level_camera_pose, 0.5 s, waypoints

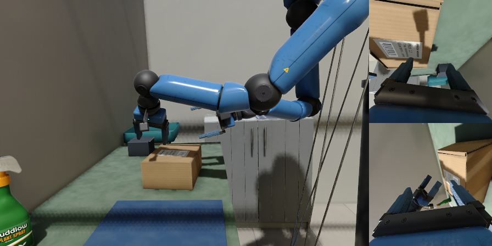R 41 147 899, -97 24 4, 23 96 -16, 94. L -122 184 861, -6 83 55, -96 -21 20, 84. Base. Camera 329, -1 16 99, 100 6 0
R510537475403524504523596484094 L469546465494583555404479520084 B500500500

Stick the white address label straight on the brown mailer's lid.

L475537455494583555404479520084
